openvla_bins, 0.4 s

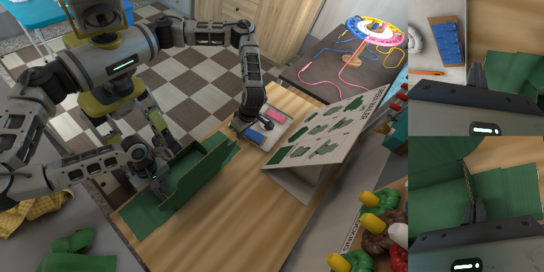R -136 196 671, 25 78 58, -70 56 -44, 3. L 143 -1 808, -6 57 82, -76 51 -41, 0. Base. Camera 687, 6 -57 -82

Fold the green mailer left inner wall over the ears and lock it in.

128 128 128 128 128 128 9 128 129 130 128 127 126 0 128 128 128
